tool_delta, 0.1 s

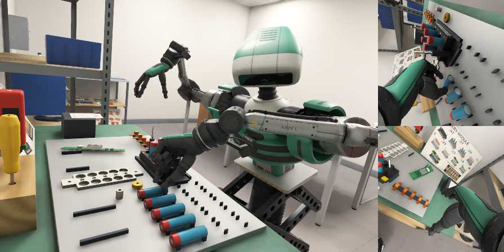R -132 128 971, 1 100 0, -85 0 -53, 96, tips 15 -12 123, 21 106 124, 4 106 125, -13 107 122, -28 104 102. L -32 266 515, -47 81 -34, 52 -5 -85, 13, tips 15 -27 124, 15 -67 126, 7 -43 74, -10 -40 66, -22 -39 60. Base. Camera 313, 3 24 97, 99 -13 0

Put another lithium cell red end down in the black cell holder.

R500500500t500500500 L506499509500500500501t500500500i500501500m500500500r500500499l500500500 B500500500
